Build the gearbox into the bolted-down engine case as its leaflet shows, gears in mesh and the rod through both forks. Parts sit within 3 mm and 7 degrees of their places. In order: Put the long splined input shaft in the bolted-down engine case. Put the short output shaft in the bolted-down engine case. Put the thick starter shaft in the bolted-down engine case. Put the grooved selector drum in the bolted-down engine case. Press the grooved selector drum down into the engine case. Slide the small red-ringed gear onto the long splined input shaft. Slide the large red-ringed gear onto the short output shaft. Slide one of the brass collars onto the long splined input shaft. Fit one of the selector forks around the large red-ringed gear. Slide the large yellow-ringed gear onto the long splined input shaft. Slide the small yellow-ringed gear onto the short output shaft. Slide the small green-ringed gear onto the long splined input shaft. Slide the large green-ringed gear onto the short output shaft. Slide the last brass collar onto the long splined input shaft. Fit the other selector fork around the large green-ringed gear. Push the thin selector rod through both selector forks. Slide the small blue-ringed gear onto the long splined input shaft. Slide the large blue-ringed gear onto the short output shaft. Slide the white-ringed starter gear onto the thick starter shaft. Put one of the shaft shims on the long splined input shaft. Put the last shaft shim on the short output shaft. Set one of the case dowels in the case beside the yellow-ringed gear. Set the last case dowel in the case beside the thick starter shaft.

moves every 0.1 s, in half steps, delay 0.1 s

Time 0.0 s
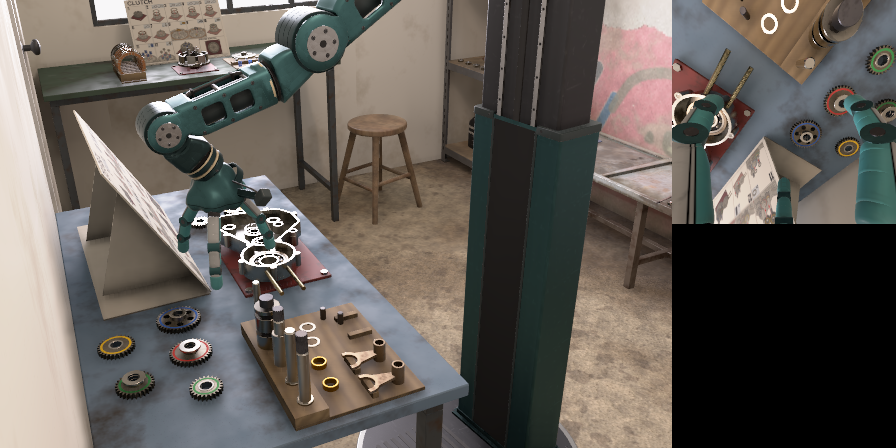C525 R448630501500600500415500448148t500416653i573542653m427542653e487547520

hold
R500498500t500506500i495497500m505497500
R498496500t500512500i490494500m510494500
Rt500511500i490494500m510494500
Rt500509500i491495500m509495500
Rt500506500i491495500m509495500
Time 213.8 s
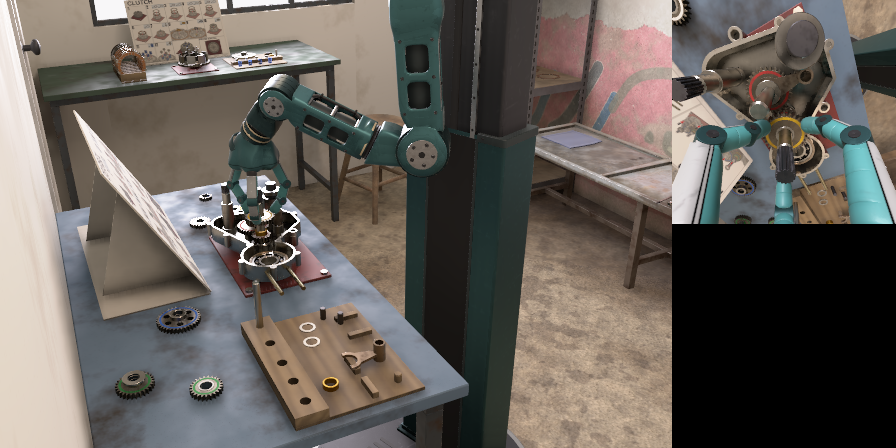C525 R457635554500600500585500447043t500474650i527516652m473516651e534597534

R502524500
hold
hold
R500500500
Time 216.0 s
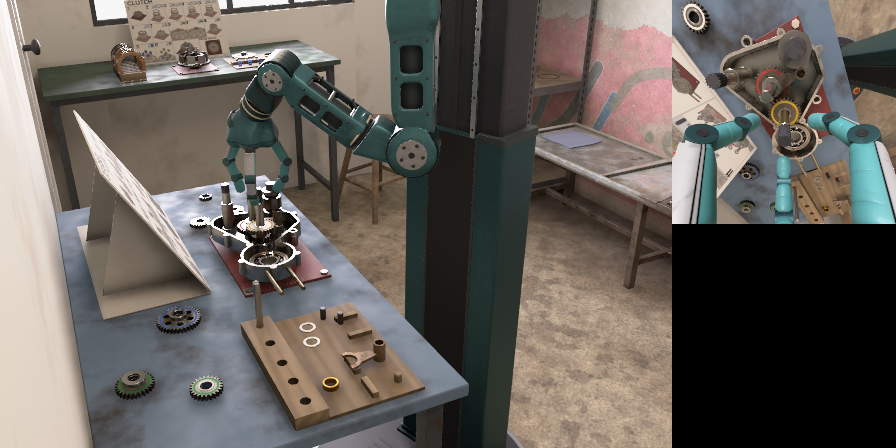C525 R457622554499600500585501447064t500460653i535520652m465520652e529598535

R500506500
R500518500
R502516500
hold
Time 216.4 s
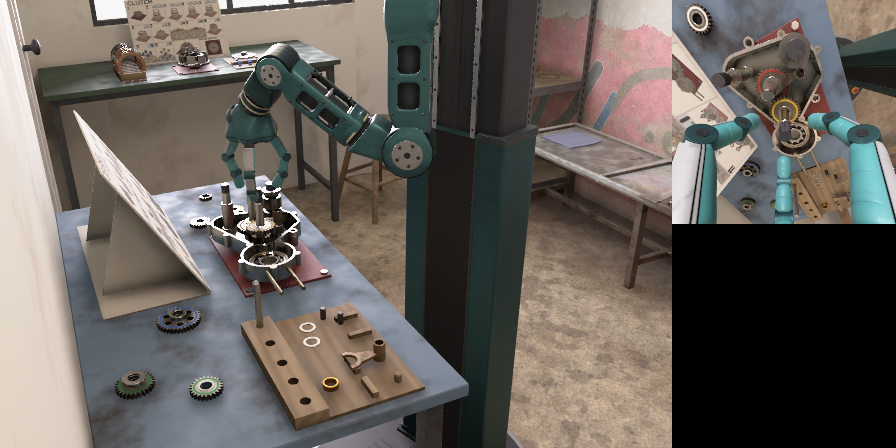C525 R457622554500600500585500447064t500460653i535520652m465520652e528598535

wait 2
Rt500497501i502501501m498501501
Rt500487503i511506503m489506503
Rt500474503i524514503m476514503
Rt500466500i528516500m472516500
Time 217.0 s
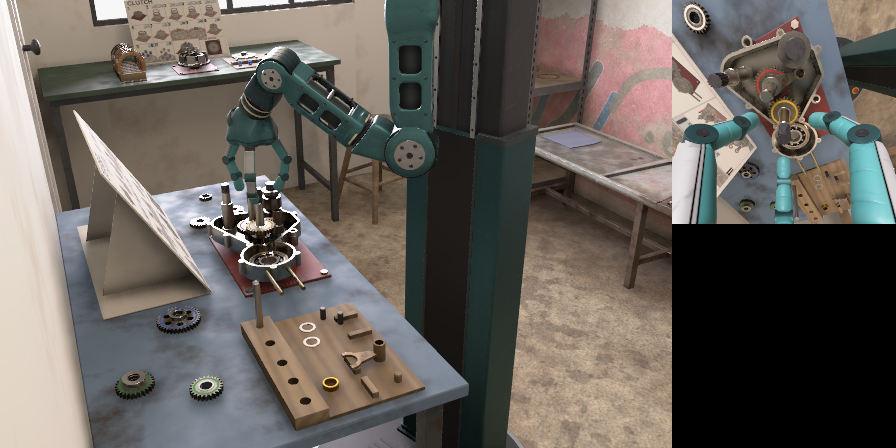C525 R457623554500600500585500447067t500458653i536521653m464521653e529598535

Rt500470497i527516497m473515497
hold
Rt500492498
Rt500497499
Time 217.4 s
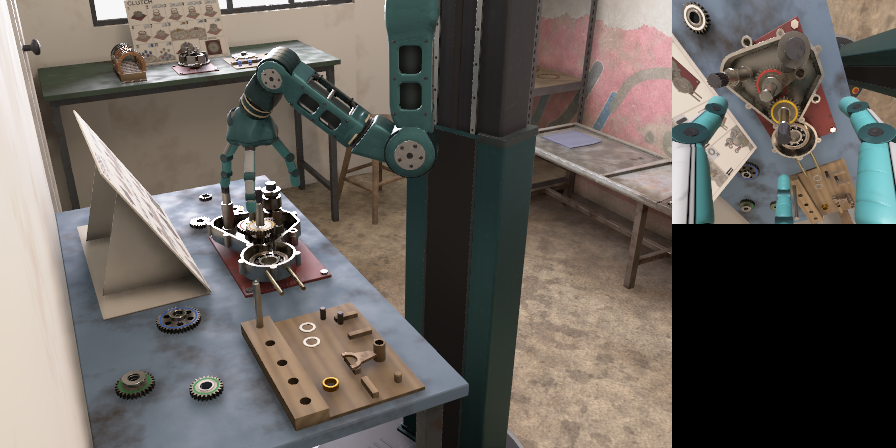C525 R457623554500600500585500447146t500418653i571541653m430541653e529598535

hold
hold
R494488511500502500500t500510500i495497500m505497500
R489480529500504500500t500513500i490494500m509495500
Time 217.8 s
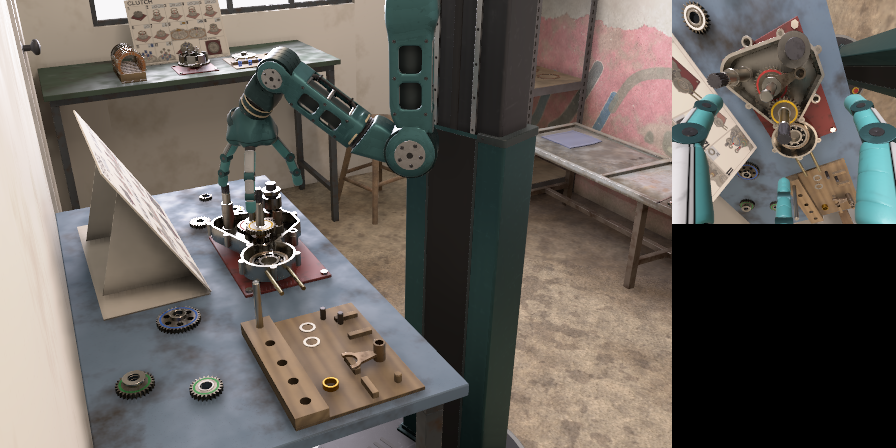C525 R457623554500600500585500447148t500415652i573542653m427542653e529598535

R477480559500510500500t500511500i490494500m510494500
R465490586500516500500t500507500i491495500m509495500
R457496604502520500500t500505500i491495500m509495500
R455498608502520500500t500505500i491495500m509495500
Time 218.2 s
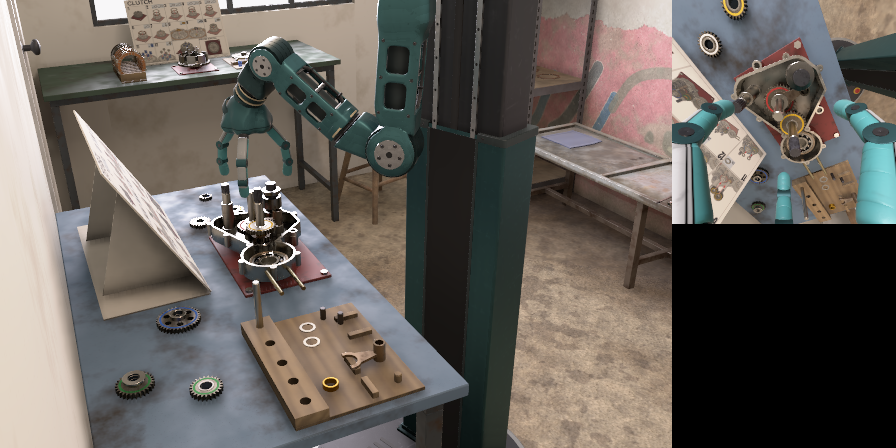C525 R454619563500600500582500443128t500428653i562536653m437536653e519598537

R456502610502520500500t500505500i491495500m509495500
R458508610500520500500t500507500i491495500m509495500
R459522606500520500500t500508500i491495500m510494500
R462540599502520500500t500508500i491495500m510494500
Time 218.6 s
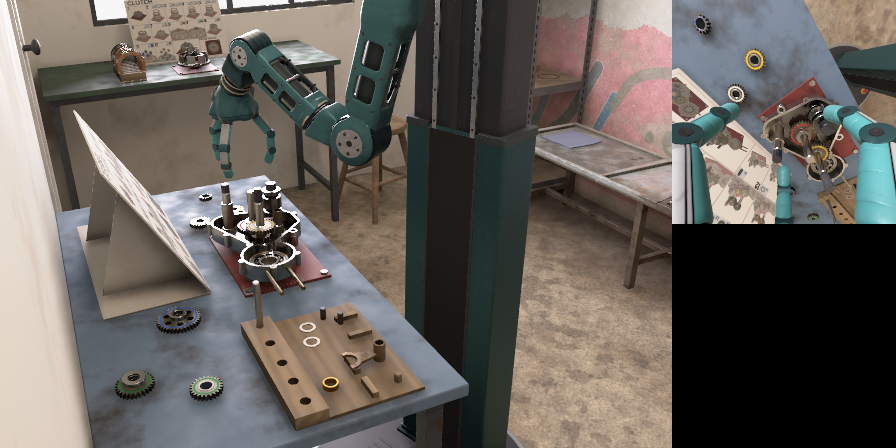C525 R444620588501600499572499431104t500436653i551529653m449529653e505595547

R465564586502516502500t500508500i490494499m510494499
R470582569502512502500t500508499i490494494m510494493
R480592545502510502500t500508500i490494490m510494489
R489590527t500509499i495497493m505497493
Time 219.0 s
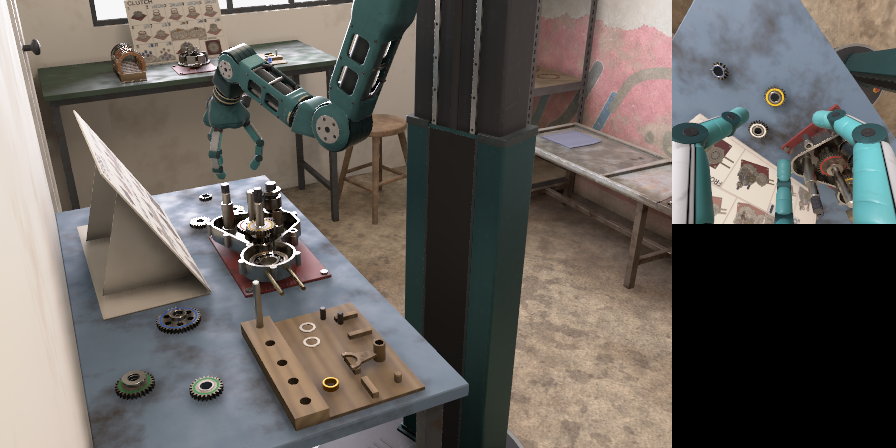C525 R436632606501600499563498423077t500447653i538522651m462522651e498592555

R496574511t500512493i496498493m504498493
R499552504t500512489i497498494
R500532498t500507493i498499496
R500518498t500504494
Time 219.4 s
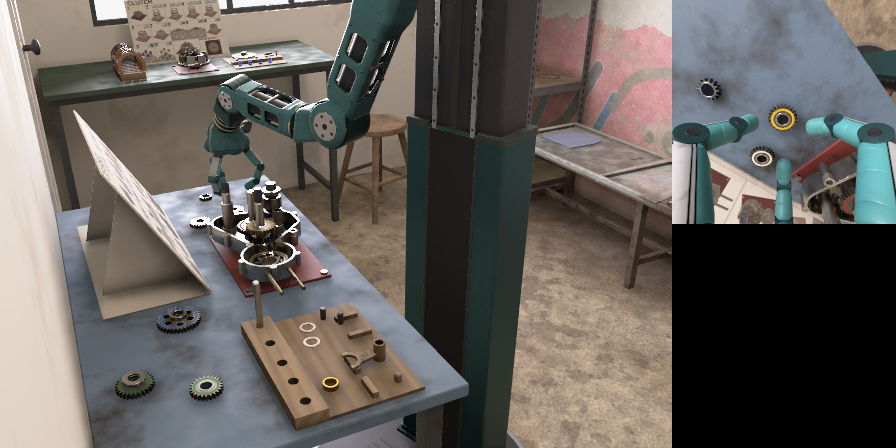C525 R435647610501600499561499421056t500461646i531518641m470517640e498591556

R500508498t500502498i499499500m501500500
Rt500502502i494497498m506497498
Rt500498502i499500500m500500499
Rt500501498m500500499
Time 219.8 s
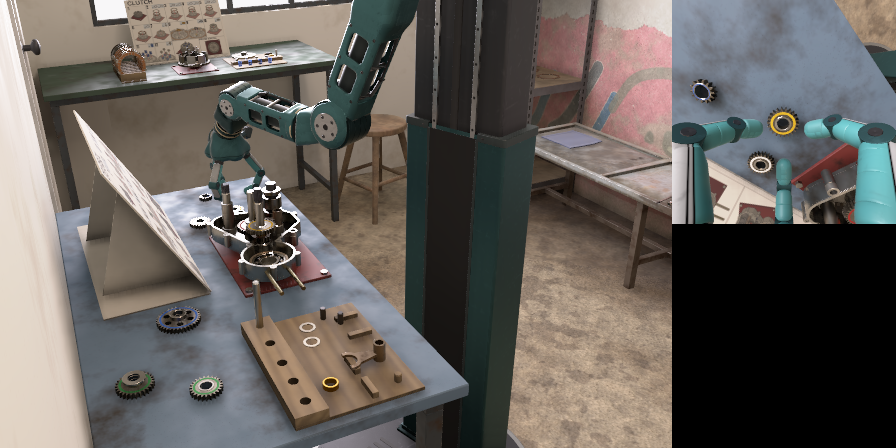C525 R435649610500600500561500421050t500465642i528516639m472516639e498591556

R500502500t500501496i503502501m497502501
R498516500500494500500
R496530503500488500500
R498542502500488500500
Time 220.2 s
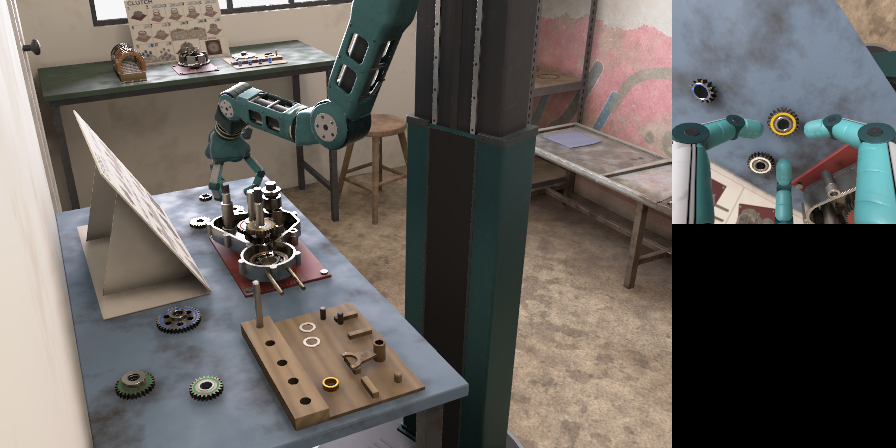C525 R435650610500600500563500422051t500466640i529517639m471517639e498591556

R500544502
R500538500
R500526500
R500512500
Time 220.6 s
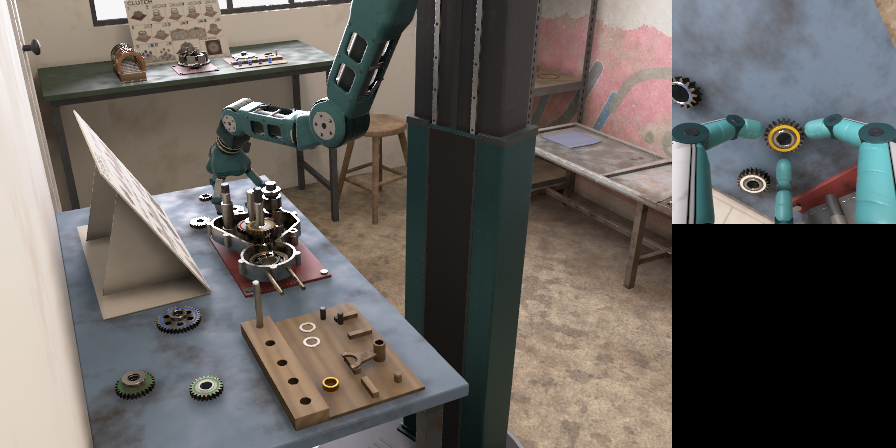C525 R435659610501600500567499425052t500466639i530517639m470517639e497591557

hold
hold
R500504500t500503497i498499497m502499497
R500506500t500505497i496498497m504498497
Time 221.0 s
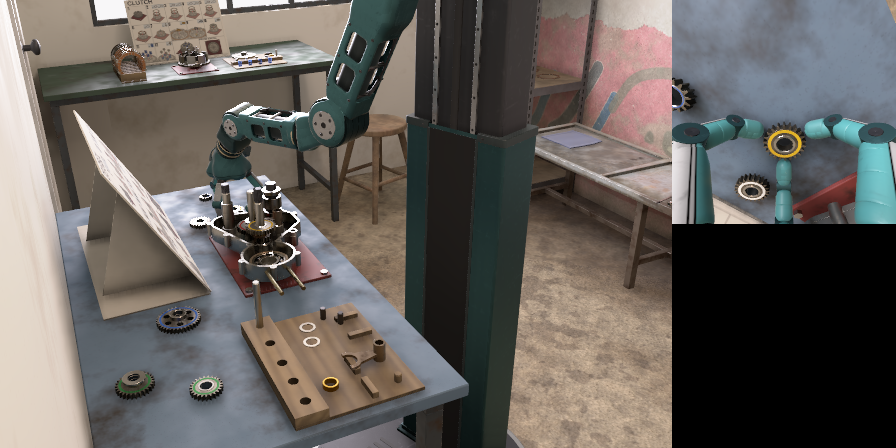C525 R435661610500600500567500425052t500466639i530517639m470517639e497591557

R500506500i496498498m504498498
R500506500i496498499m504498499
Rt500497502i498499499m502499499
R500502500t500501501i493496497m507496497
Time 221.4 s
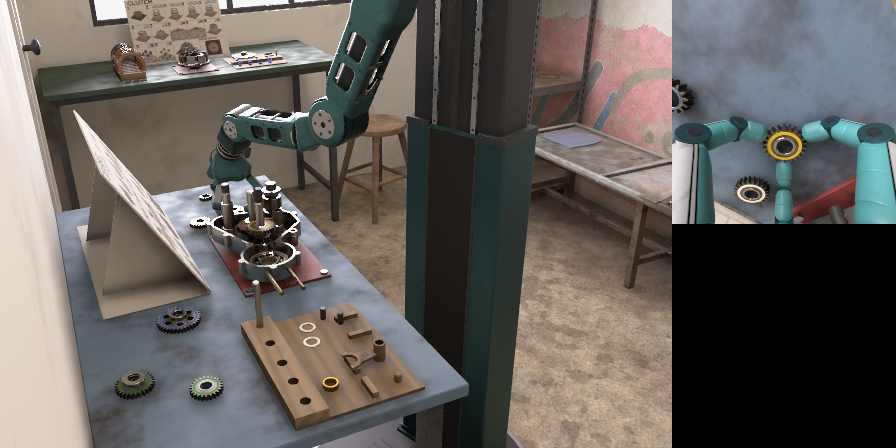C525 R434662610500600500567500425044t500470636i527515636m473515636e497591557

R500488500t500506498i489494494m511494494
R500470498t500507497i488493493m512493493
R500440498i489494494m511493494
R503414495t500507497i490494495m510494495
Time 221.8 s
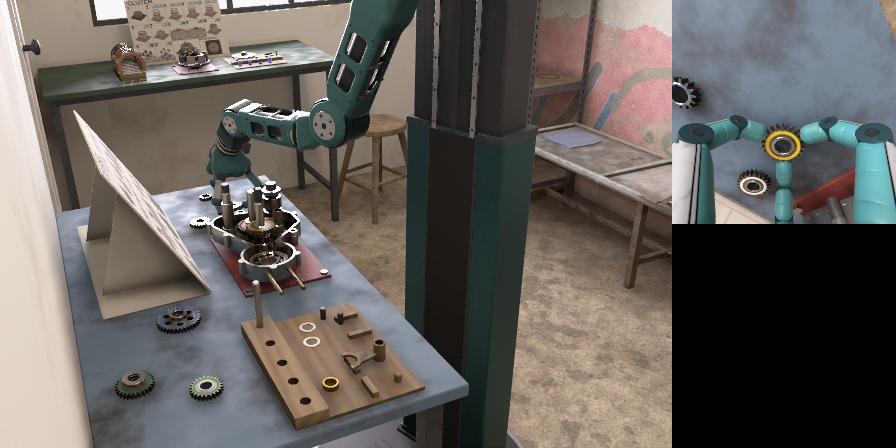C525 R434659610500600500567500425042t500470637i525514635m475514635e497591557

R506398489500502500500m510494495
R508394480500504500500
R510398470500508500500m510493495
R514402457500510498500
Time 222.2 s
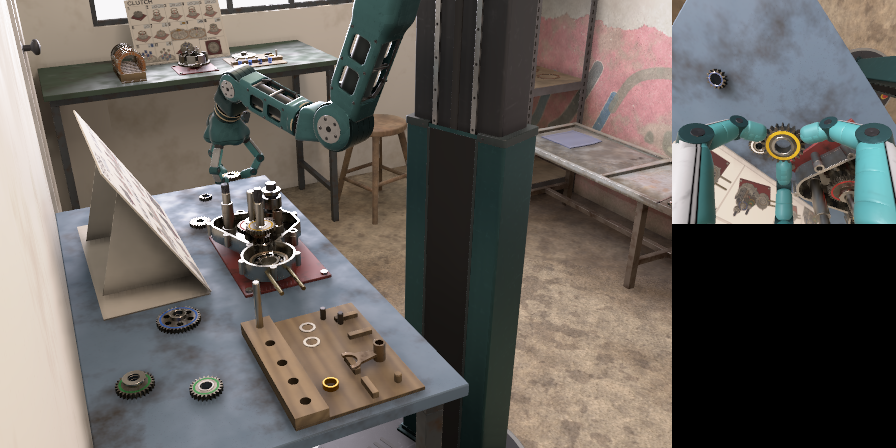C525 R436637607499600501565501424041t500470637i525514635m475514635e499592555

R523418439498514498500
R530434423498516498500
R536460410498520498500
R538480401500522498500t500508496i491494496m510493496
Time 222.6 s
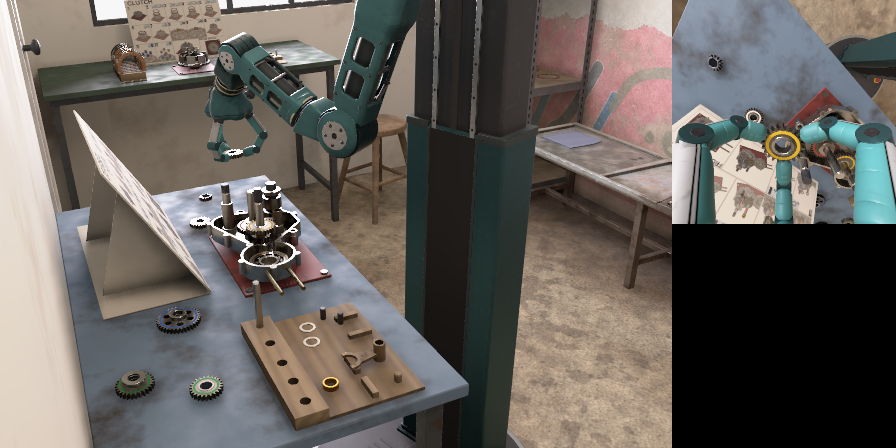C525 R441621594499600501557501418041t500470637i525514635m475514635e501593550

R539498397500522498500i491494496m509493496
R538506401498522498500i491493496m510493495
R533518414498518500500i491493495m510492494
R527526430500516500500i491493495m510492494
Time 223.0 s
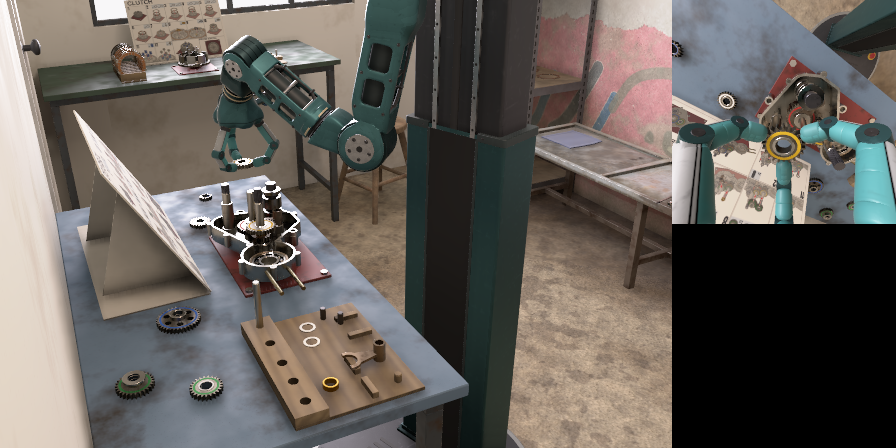C525 R449621574499600501544501410041t500471637i525514636m475515636e509596541

R518530454500510498500i491493495m510492494
R508526476i491493495m510492494
R502520491498502498500i491493495m510492494
R502512498t500507496i491493495m510492494
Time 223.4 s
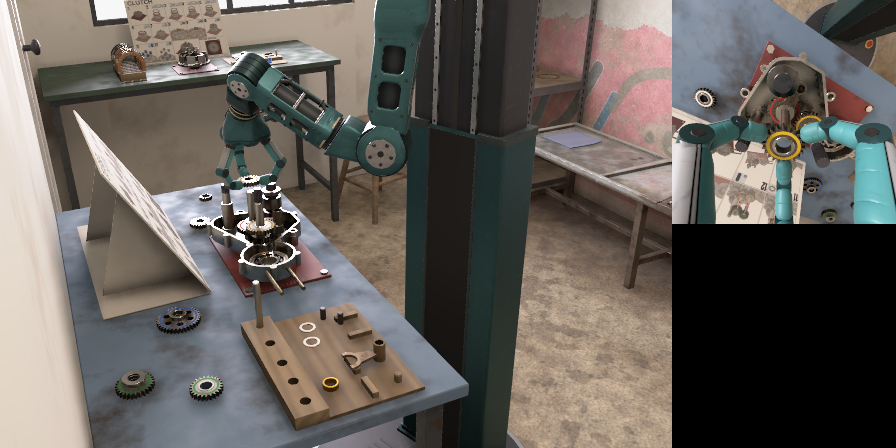C525 R452626566500600501539501408041t500471637i525514636m475515636e517597537

Ri491493495m510492494
Ri491493495m510492494
R500500500i491493495m510492494
Ri491493495m510492494
Ri491493495m510492494
Ri491493495m510492494
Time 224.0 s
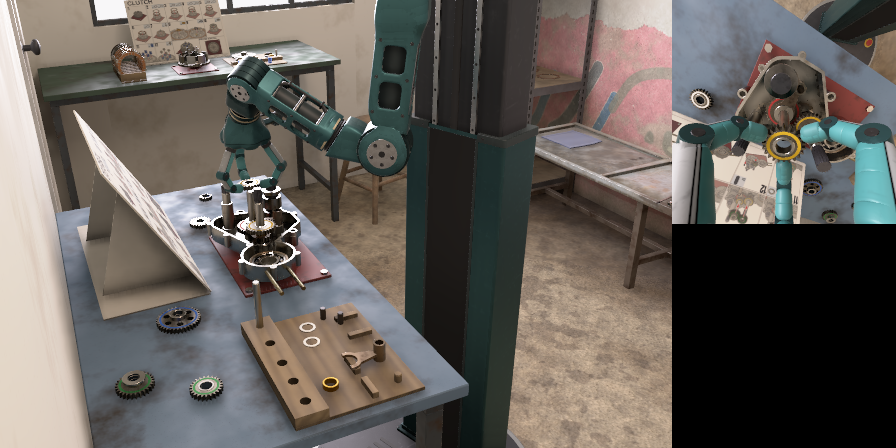C525 R452627566500600500538500408041t500471637i525514636m475515636e517597537

Ri491493495m510492494
R500504500502500502500i491493496m510491494
R502510500505500503500i491493496m510491494
R502514500i491493496m510491494
R502518500502500502500i491493495m510491494
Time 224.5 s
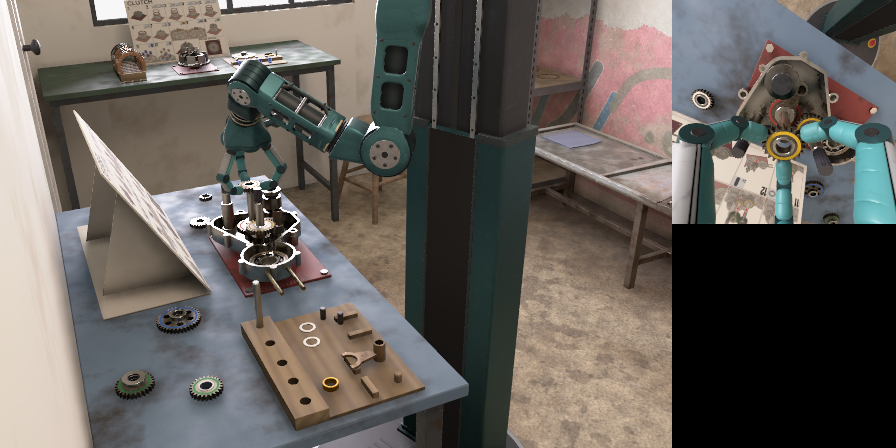C525 R452629566499600502538502408041t500471637i525514636m475515636e518598537

R500526500i491493495m509491494
R500536500i491493495m509491494
R500546500i491493495m509491494
R500552500i491492495m509491494
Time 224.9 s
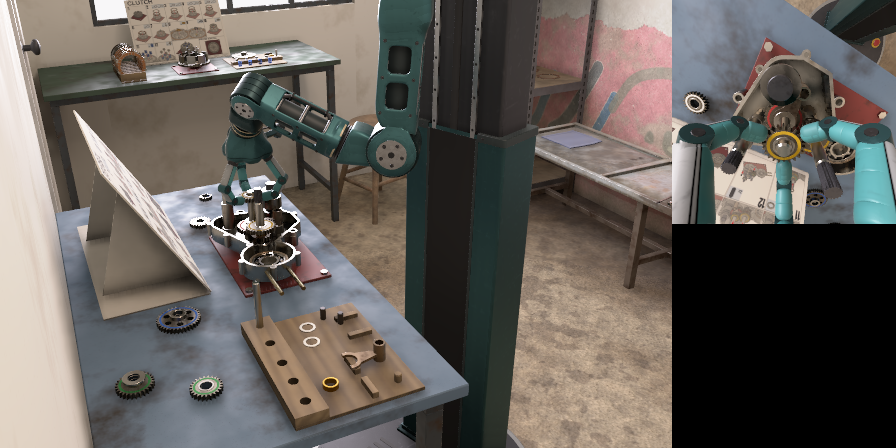C525 R452635566499600503538503408041t500471636i525514636m475515636e521598536

R500544500i491492495m509491494
R500534500t500507496i491492495m509491494
R500524500i491492495m509491495
R500518500i491492495m509491495
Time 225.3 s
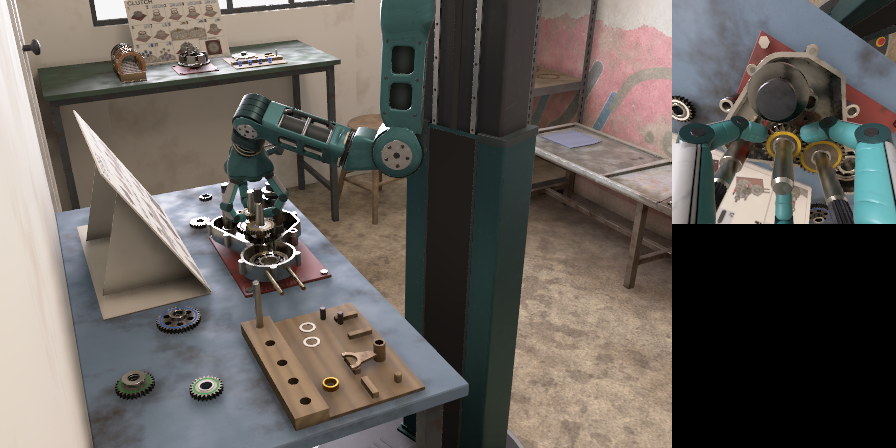C525 R452644566499600503538503408041t500471636i525514636m475515636e523598536

R500510500i491492495m509491494
Ri491492495m509491494
Ri492492495m509491494
Ri492492495m509491494
Rt500505497i494494497m507493496
Rt500502499i498498499m503497499
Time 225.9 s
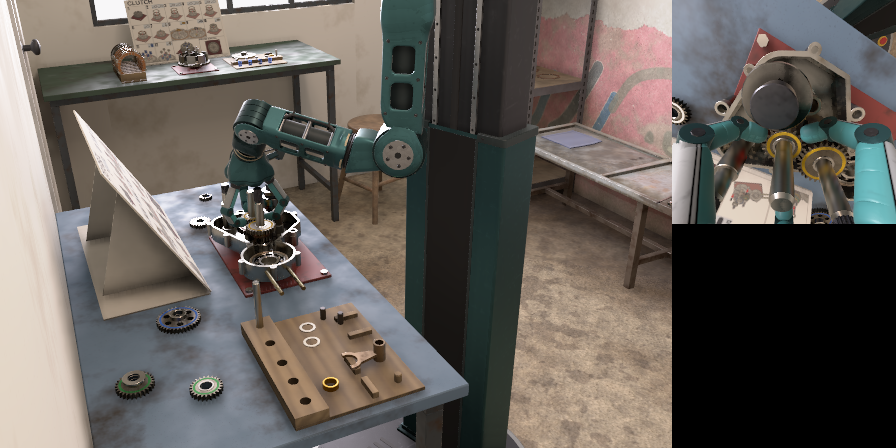C525 R452646566498600503538503408041t500471636i525514636m474515636e524598536

R498498498t500499500i500500501m500500501
Rt500499500i501501500m499500500
R498494500t500498500i501501500m499501500
R500480500i502501500m498501501
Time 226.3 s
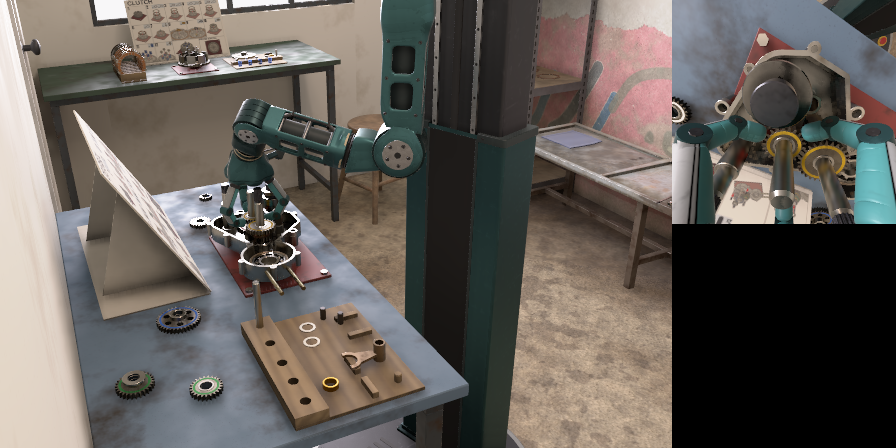C525 R452645566499600503538503408044t500470636i526515637m473515637e524598536

R500460500t500496503i503502502m497502504
R499430496i503502503m498501503
R496406491500498500500t500498502i502501502m499501501
R487396474498494500500
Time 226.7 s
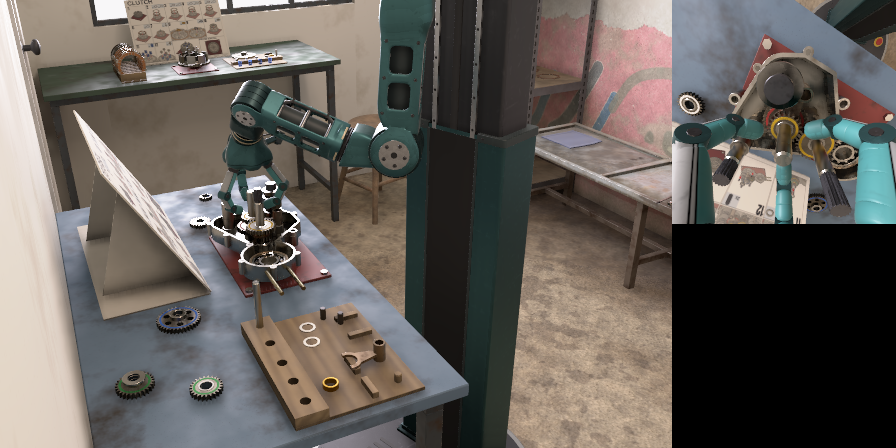C525 R452634565498600503538503408052t500466639i530517639m470517640e522598536

R479404455498488498500
R468432431497484496500
R460462410497480496500
R461488393497478496500
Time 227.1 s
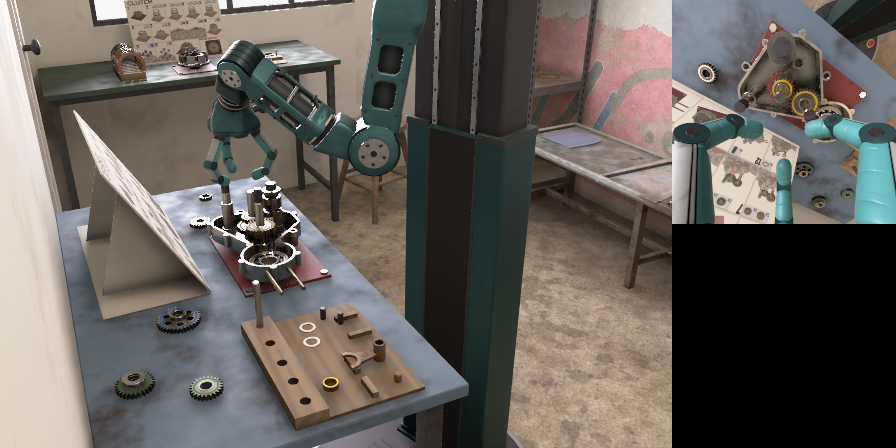C525 R447618554498600502546502411052t500466639i530517639m470517639e512597537

R470500388498478498500
R480506384498478498500
R490508382498480498500
R496508383498482500500
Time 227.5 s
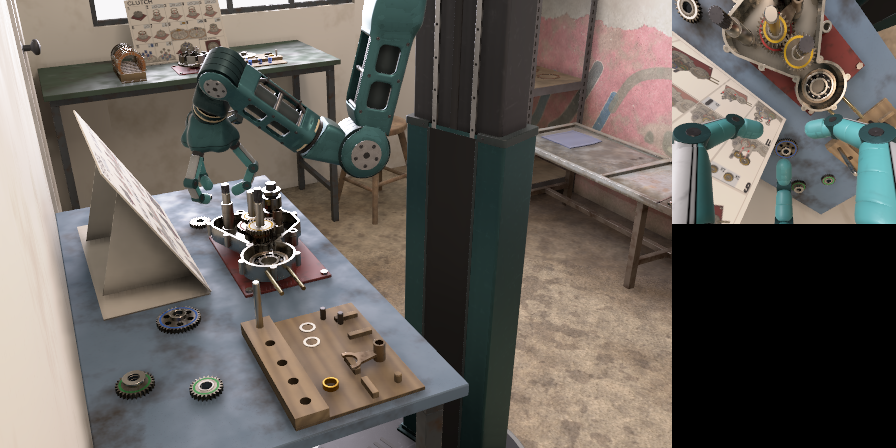C525 R441617531500600501560501420052t500466639i530517639m470517639e506596532

R502508382498482500500
R506508381498482500500
R508506382498482498500
R508508382498480498500
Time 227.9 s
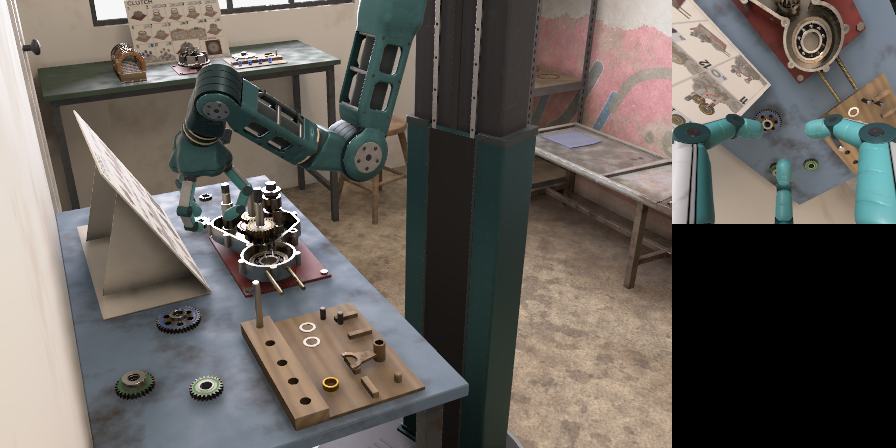C525 R442619507499600501569501428052t500466639i530517639m470517639e503595524

R508510382498480500500
R510514382498482500500
R511518384498486500500
R509528388498488500500
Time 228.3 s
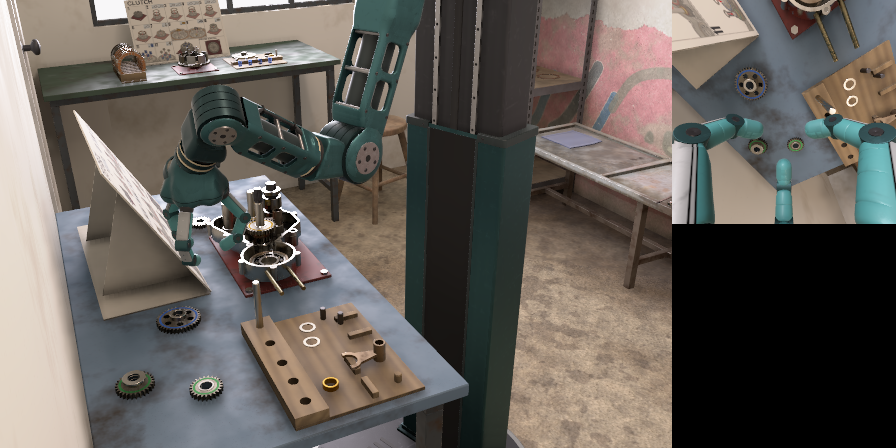C525 R444621485500600501577501437052t500466639i530517639m470517639e501592514

R508540393498488500500
R508558401498488498500
R506572413498488498500
R504582436498492500500
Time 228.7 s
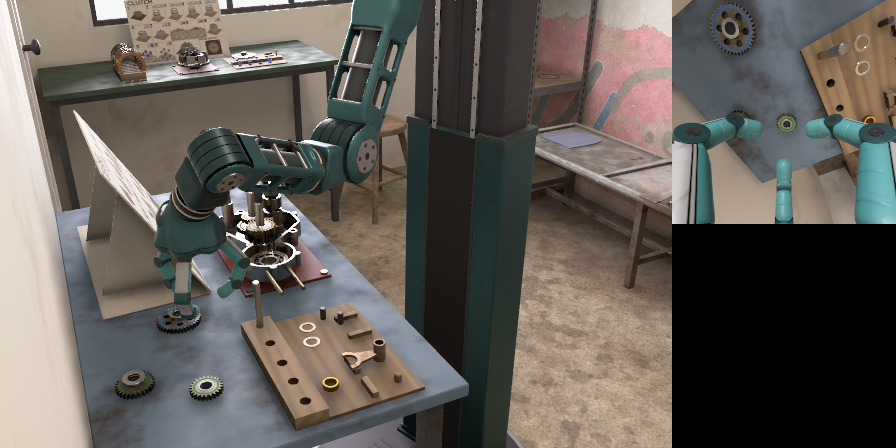C525 R446631461500600501583500445052t500466639i530517639m470517639e499587503

R504582456498494500500
R502568477
R500548492
R500530498
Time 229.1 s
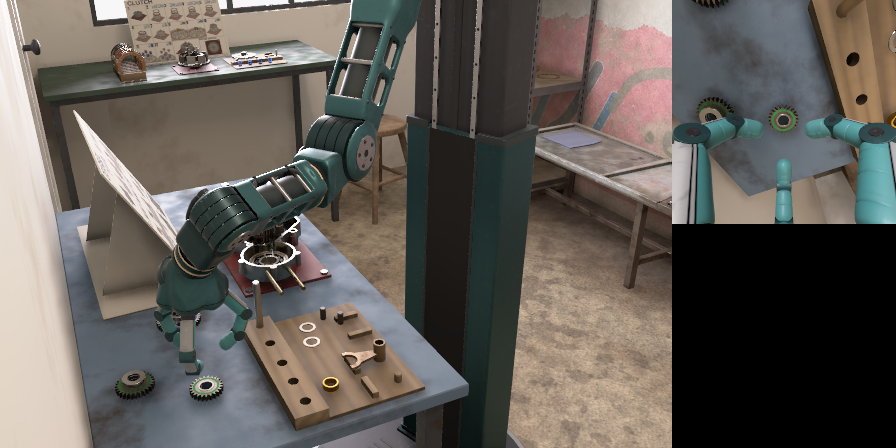C525 R447646452500600501585500448052t500466639i530517639m470517639e498584498

R500516500
hold
hold
hold
R498500502
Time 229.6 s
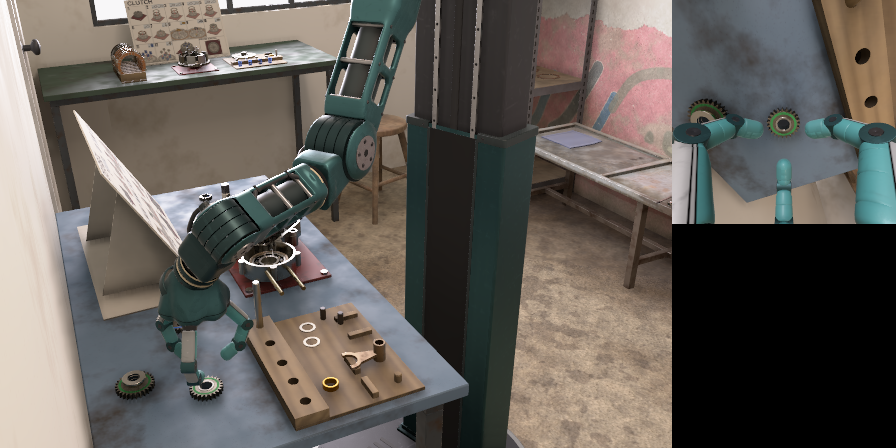C525 R447649452500600500585500448052t500466639i530517639m470517639e498584497

R498502502
R500516500
R500530498
R500542498498500502500
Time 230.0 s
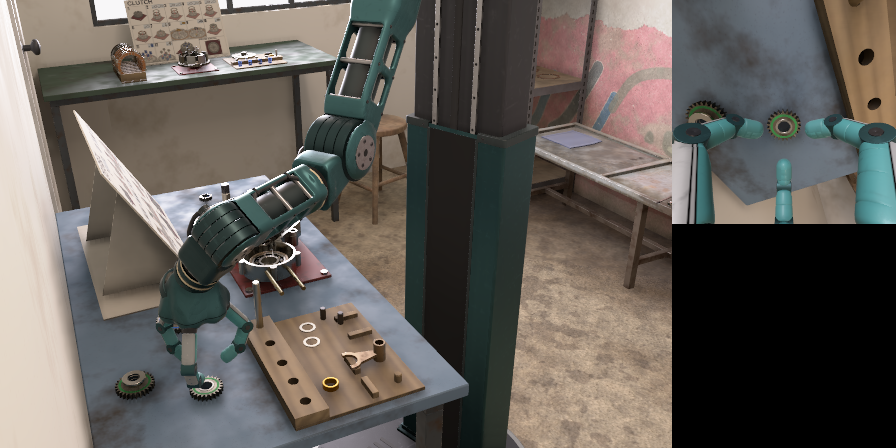C525 R447651452500600500585500448052t500466639i530517639m470517639e498584498

R500544500
R500538502
R500526500500500500500
hold
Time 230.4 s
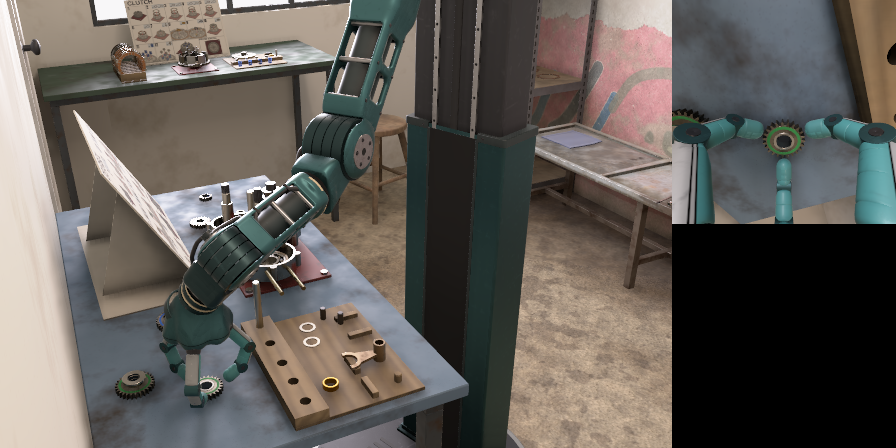C525 R447660452499600500585500448052t500466639i530517639m470517639e497583496

hold
R500500500
hold
Rt500504497i497499497m502499497
R498502500t500506497i496497497m504498497
